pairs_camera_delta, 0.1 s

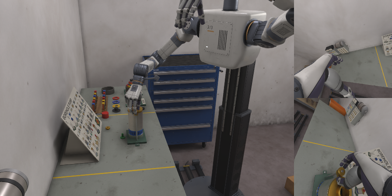R -59 66 1353, 1 92 40, -40 37 -84, 34, tips 15 22 125, 24 71 126, 6 71 125, -10 40 66, -21 39 59. L 148 -254 838, 1 92 39, 79 -24 56, 96, tips 15 12 123, 21 -106 124, 4 -106 125, -13 -107 122, -28 -104 102. Base. Camera 1589, -1 -92 -39

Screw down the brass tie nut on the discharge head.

R: position x=-1 y=-1 z=+0 rotation rx=-0.7 ry=-23.4 rz=-10.1 grip=+1 thumb thumb_x=+0 thumb_y=+0 thumb_z=-1 index index_x=+0 index_y=+0 index_z=-1 middle middle_x=+0 middle_y=-1 middle_z=+0 little little_x=+0 little_y=+0 little_z=+0 | L: position x=+0 y=+0 z=+0 | base forward=+0 left=+0 turn_left=+0.0
